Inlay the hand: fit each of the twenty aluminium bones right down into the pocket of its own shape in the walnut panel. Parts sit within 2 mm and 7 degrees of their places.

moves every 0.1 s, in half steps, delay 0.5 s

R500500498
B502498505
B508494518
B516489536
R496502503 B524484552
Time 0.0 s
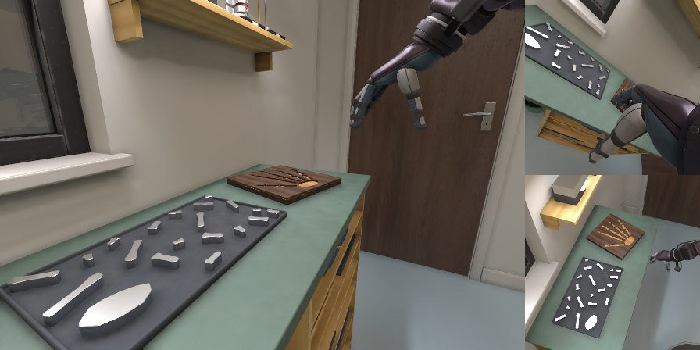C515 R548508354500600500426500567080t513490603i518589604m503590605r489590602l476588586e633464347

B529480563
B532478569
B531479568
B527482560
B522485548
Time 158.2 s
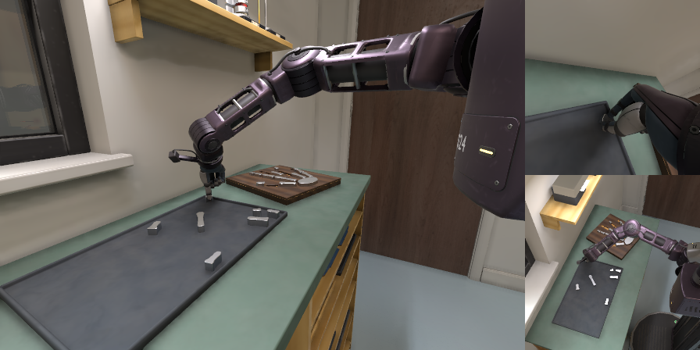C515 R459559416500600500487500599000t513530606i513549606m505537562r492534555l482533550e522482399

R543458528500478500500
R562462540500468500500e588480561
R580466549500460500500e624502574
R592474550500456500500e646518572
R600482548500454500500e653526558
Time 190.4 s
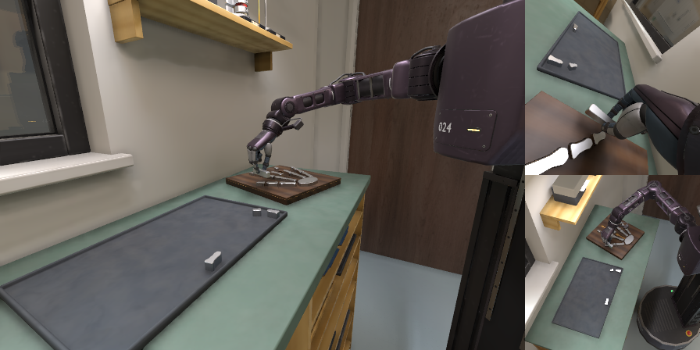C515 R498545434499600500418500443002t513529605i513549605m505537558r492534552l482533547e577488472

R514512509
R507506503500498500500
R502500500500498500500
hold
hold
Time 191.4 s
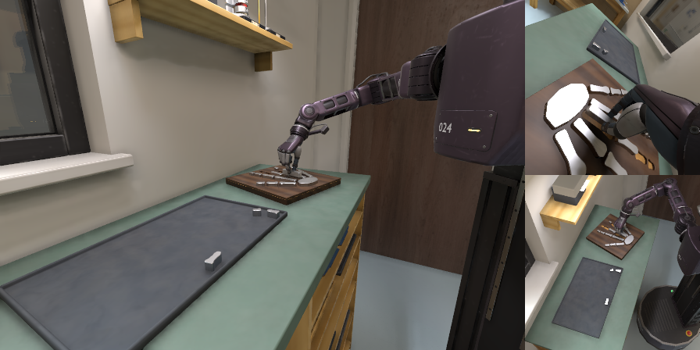C515 R521552453500600500426500433002t513529605i513549605m505537558r492534552l482533547e599488473

R500520498502504500500
R500514500
R500510500
R500508498
hold
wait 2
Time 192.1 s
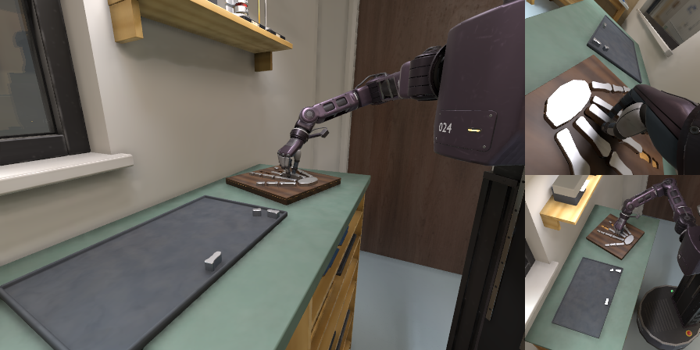C515 R521555453500600501424501434002t513529605i513549605m505537558r492534552l482533547e599488473

hold
hold
R500500498t500503499i500498499
Rt501500500i500499500
Rt500498500i500502500
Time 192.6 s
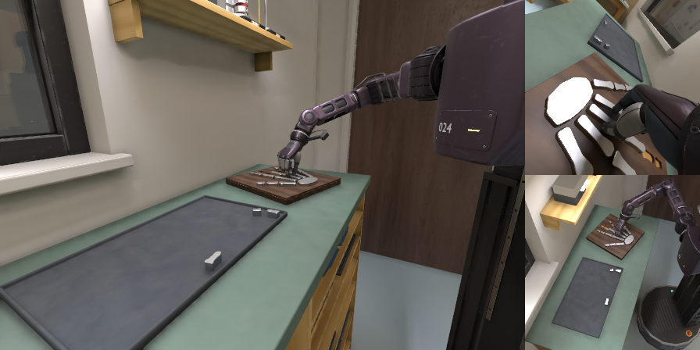C515 R521556453500600501424501435002t513529605i513549605m505537558r492534552l482533547e598488473

Rt500496500i500504500
R500498498t500495500i500506500m500500501r500500501l500500501
R500494498i499506500m500500502r500500502
R500486498t500498500i499503500
R499478496m500500502l500500501
R496468489i500499500m500500502r500500502l500500501
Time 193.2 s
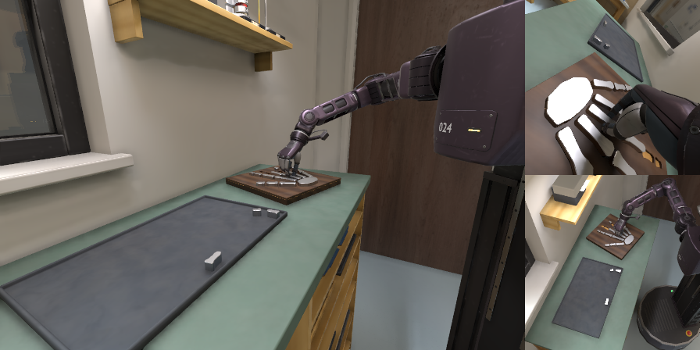C515 R521556453500600501424501435003t513527605i513550606m505537558r492534552l482533547e598488473

R488462480500498500500l500500501
R473466461500492500500m500500502l501500501
R461476439500488500500
R450488417500486500500
R446496399500484500500l500500501
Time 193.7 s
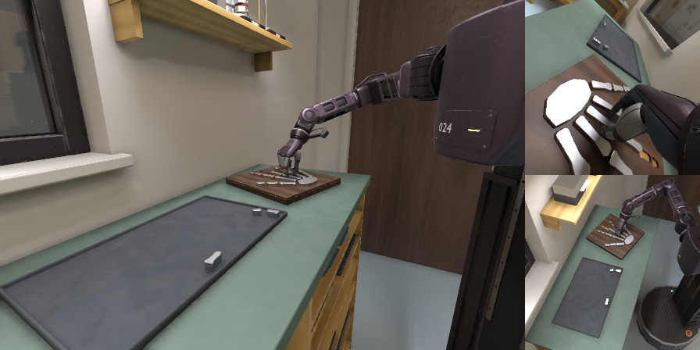C515 R521554453500600501424501435011t513523605i513556605m506537560r492534554l482533548e599488473

R450498390498482500500
R457500384498482500500
R466500385500482500500
R473502383500482500500e412498478
R481512379498482500500e410500470
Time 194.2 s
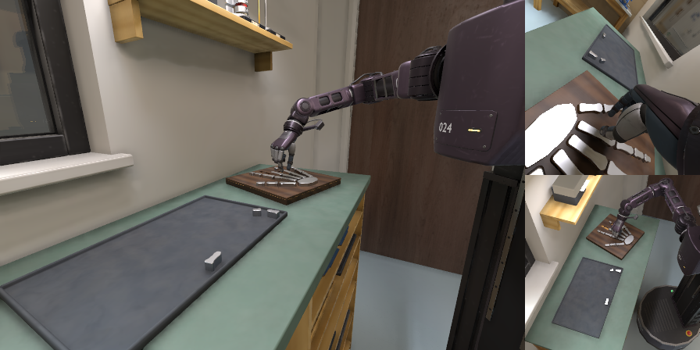C515 R514547442500600501429501430010t513523605i513555605m506536562r492534555l482533549e591487473

R489526380498482500500e411506464
R496534393500484500500e423512465
R502532414500488500500e438512466
R504524440498492500500
R504516462498494502500
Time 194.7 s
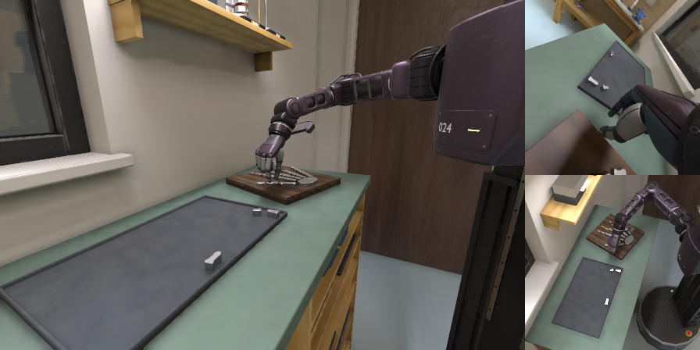C515 R504547414500600501441501419010t513523605i513555605m506536562r492534555l482533550e568488470

R503508483
hold
R502500498500500500500
hold
hold
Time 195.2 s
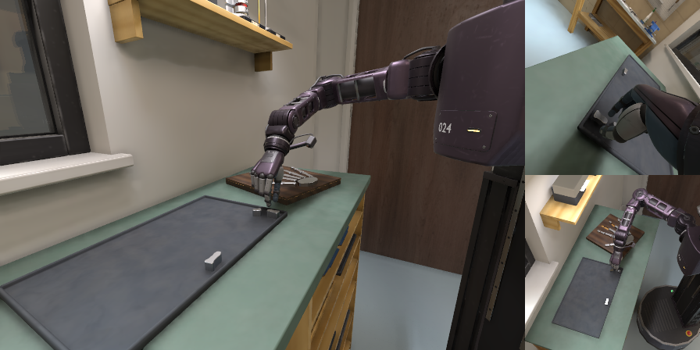C515 R502554390500600500451500413010t513523605i513555605m506536562r492534555l482533550e550490461

hold
R500510500
R500520500
R500520498
R502514498
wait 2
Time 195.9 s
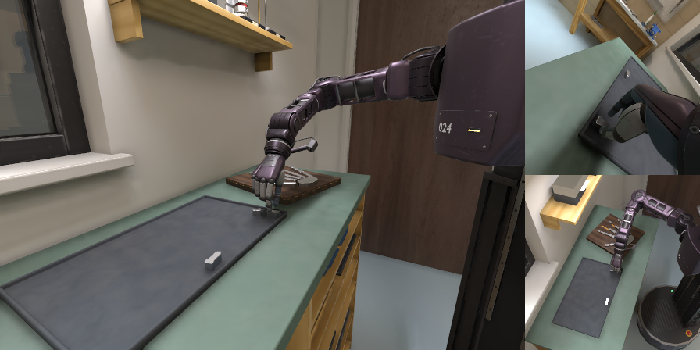C515 R503556387500600500452500412010t513523605i513555605m506536562r492534555l482533550e549491460

hold
Rt500506500i501495500
hold
Rt500506500i500494500
Rt500506500i500494500
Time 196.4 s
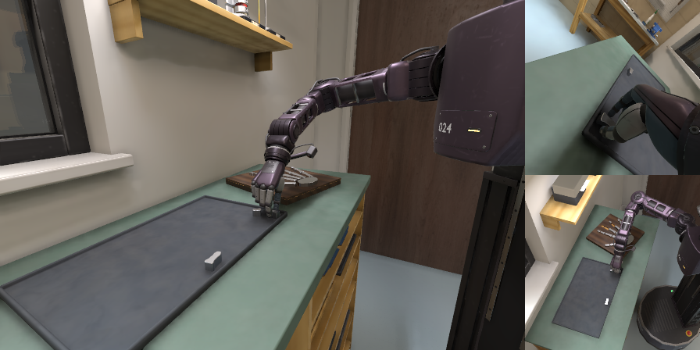C515 R502559388500600500452500412010t513523605i513555605m506536562r492534555l482533550e548493459

Ri500496500
Rt500505498i501496498m500500499r500500499l500500499
R502494498i501496498m500500498r500500498l500500498
R502484498m500500497
R499472504500502500500r499500498l500500498
R497464515
